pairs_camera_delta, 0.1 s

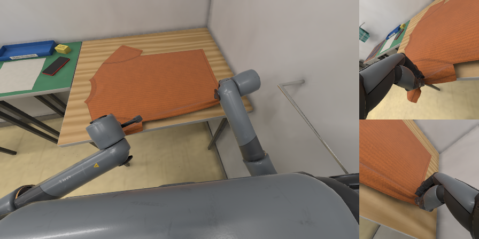R 210 -108 668, 15 49 86, -13 -85 51, 0, tips 18 43 121, 25 60 125, 6 60 125, -13 53 121. L -248 51 574, 0 51 86, 66 65 -38, 0, tips 16 -37 124, 24 -52 125, 6 -52 124, -13 -48 121. Base. Camera 563, 0 -50 -86

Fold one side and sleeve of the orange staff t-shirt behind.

R: position x=+0 y=-1 z=+0 rotation rx=-0.5 ry=+0.0 rz=+0.0 thumb thumb_x=+3 thumb_y=+23 thumb_z=-12 index index_x=-2 index_y=-19 index_z=-8 middle middle_x=+0 middle_y=-11 middle_z=-5 ring ring_x=+0 ring_y=+1 ring_z=+0 | L: position x=+0 y=-5 z=-4 rotation rx=+0.0 ry=-0.2 rz=+0.7 thumb thumb_x=+5 thumb_y=-37 thumb_z=-18 index index_x=-2 index_y=+23 index_z=-11 middle middle_x=+0 middle_y=+10 middle_z=-5 ring ring_x=+0 ring_y=+0 ring_z=+0 | base forward=+0 left=+0 turn_left=+0.0
